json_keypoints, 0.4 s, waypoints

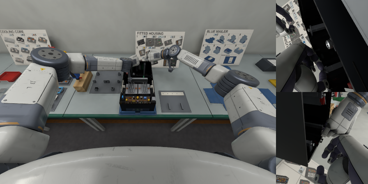R 765 -92 164, 79 16 -59, -20 98 0, 9, tips 17 30 107, 18 64 108, 6 44 74, -10 40 66, -21 39 60. L 757 57 130, 75 40 -53, -42 90 8, 0, tips 17 -35 106, 19 -54 108, 7 -44 68, -10 -41 60, -21 -40 55. Base. Head 0 54. Camera 123 0 610, 58 0 -81, 0 -100 0
{"right": {"points": [669.5, -111.2, 234.5, 767.5, -105.8, 164.1, 761.7, -77.4, 164.1], "thumb": [17.3, 29.9, 106.6], "index": [17.6, 64.2, 107.8], "middle": [6.3, 43.6, 73.7], "ring": [-9.9, 40.0, 66.0], "little": [-21.2, 38.9, 59.8]}, "left": {"points": [667.4, 9.2, 193.2, 753.2, 66.0, 130.6, 761.7, 47.9, 129.1], "thumb": [17.5, -34.7, 106.3], "index": [18.8, -53.7, 108.0], "middle": [6.5, -43.9, 67.7], "ring": [-9.8, -41.2, 60.2], "little": [-21.5, -39.9, 55.0]}, "base": [0.0, 0.0, 0.000], "head": [0.001, 0.949]}

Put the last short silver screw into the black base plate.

{"right": {"points": [669.5, -111.2, 234.5, 767.6, -106.0, 164.1, 761.7, -77.3, 164.0], "index": [17.2, 64.1, 107.6], "middle": [6.3, 43.2, 73.6], "ring": [-9.9, 40.0, 66.2], "little": [-20.9, 39.0, 59.8]}, "left": {"points": [668.9, 8.0, 192.2, 754.7, 64.7, 129.6, 763.1, 46.7, 128.0], "thumb": [17.4, -37.6, 104.7], "index": [19.0, -50.9, 106.4], "middle": [6.5, -44.0, 67.9], "ring": [-9.9, -41.1, 60.1], "little": [-21.1, -39.9, 55.2]}, "head": [0.001, 0.948]}
